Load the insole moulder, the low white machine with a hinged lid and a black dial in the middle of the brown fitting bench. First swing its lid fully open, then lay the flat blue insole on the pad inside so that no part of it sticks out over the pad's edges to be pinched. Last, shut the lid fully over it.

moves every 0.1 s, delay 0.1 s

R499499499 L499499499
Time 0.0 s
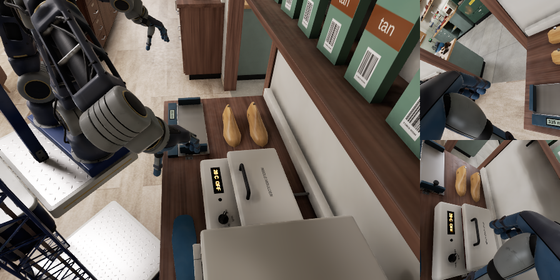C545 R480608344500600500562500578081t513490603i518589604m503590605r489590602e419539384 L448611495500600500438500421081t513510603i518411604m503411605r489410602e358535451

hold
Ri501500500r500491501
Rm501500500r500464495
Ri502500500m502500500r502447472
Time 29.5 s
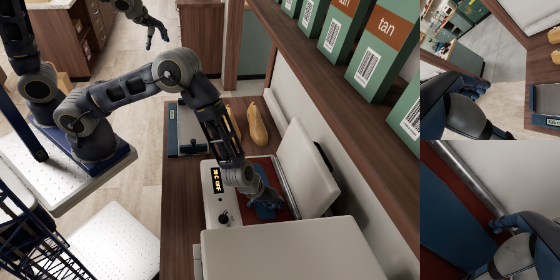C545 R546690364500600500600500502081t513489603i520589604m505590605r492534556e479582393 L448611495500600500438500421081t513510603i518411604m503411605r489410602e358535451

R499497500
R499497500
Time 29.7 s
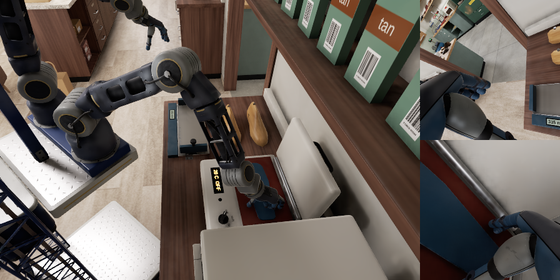C545 R546689364500600500600500502081t513489603i520589604m505590605r492534556e479581393 L448611495500600500438500421081t513510603i518411604m503411605r489410602e358535451

R499493500
R499487499
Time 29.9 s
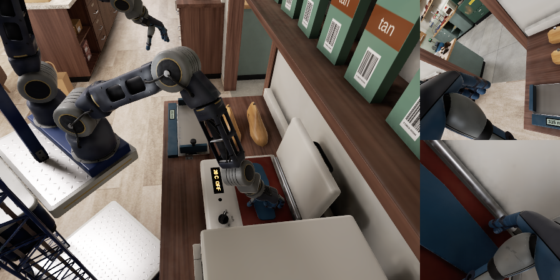C545 R546689364500600500600500502081t513489603i520589604m505590605r492534556e479581393 L448611495500600500438500421081t513510603i518411604m503411605r489410602e358535451

R499477503
R500467511500499498500
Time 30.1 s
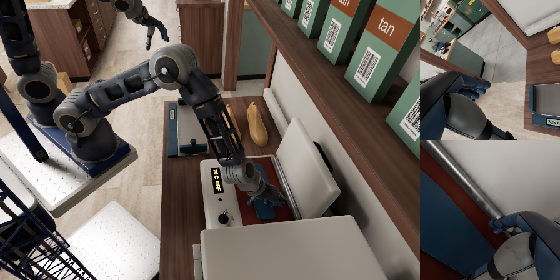C545 R546686364500600500600500502081t513489603i520589604m505590605r492534556e478579393 L448611495500600500438500421081t513510603i518411604m503411605r489410602e358535451

R501461521500499496500
R502461531500498494500
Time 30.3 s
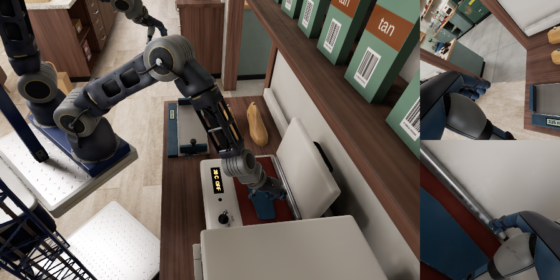C545 R547678368502600500600498503081t513489603i520589604m505590605r492534556e475575395 L448611495500600500438500421081t513510603i518411604m503411605r489410602e358535451

R503462537501498493500
R503463539501498493500e479475517
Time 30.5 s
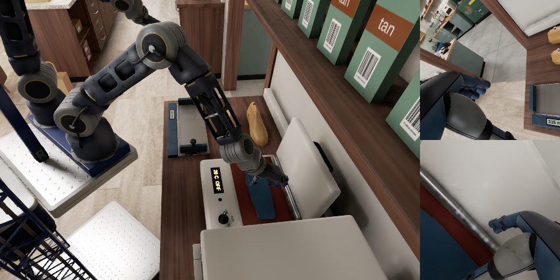C545 R548670375507600500600493505081t513489603i520589604m505590605r492534556e471569399 L448611495500600500438500421081t513510603i518411604m503411605r489410602e358535451

R503463539500498493500
R503463539500497493500
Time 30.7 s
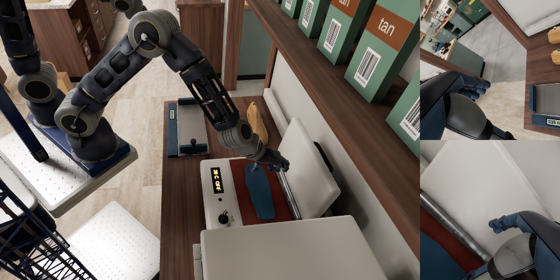C545 R549662384512599501599488506081t513489603i520589604m505590605r492534556e466563403 L448611495500600500438500421081t513510603i518411604m503411605r489410602e358535451

R503463538501497493500
R503463538501498493500
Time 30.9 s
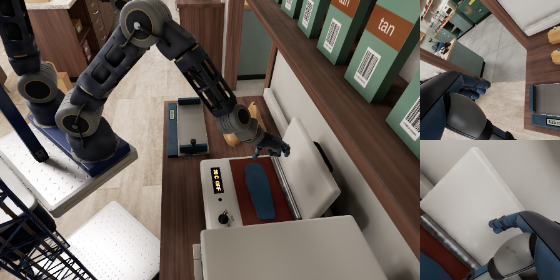C545 R550654392518598501598482508081t513489603i520589604m505590605r492534556e462559407 L448611495500600500438500421081t513510603i518411604m503411605r489410602e358535451

R508465537501498494500
R516469535500498495500
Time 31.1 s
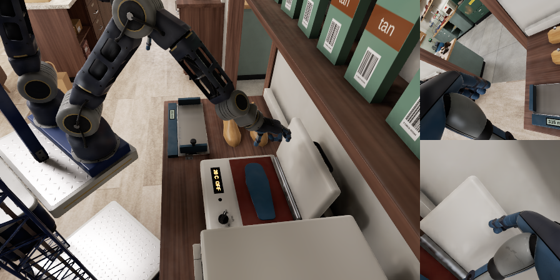C545 R551646401523597503597477509081t513489603i520589604m505590605r492534556e457555411 L448611495500600500438500421081t513510603i518411604m503411605r489410602e358535451

R524478527
R529491515500499500500e513509487
